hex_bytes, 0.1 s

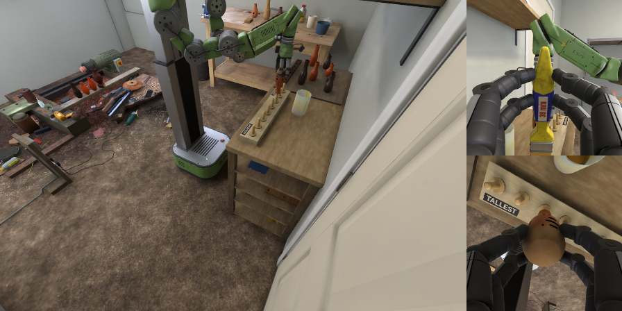R 271 492 1046, 1 100 1, 2 1 -100, 32, tips 19 -24 146, 18 24 146, -18 23 145, -18 -24 146. L 294 363 1240, -12 -29 -95, -99 -1 13, 15, tips 18 15 146, 18 -16 146, -18 -18 145, -18 16 146. Base. Camera 1514, 1 75 66, 100 -1 0

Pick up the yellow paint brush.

7FD800870800800800DD1800800800800800800800800800800800800800800800800800800FF680B7F37F2800800800800800800800800800800800800
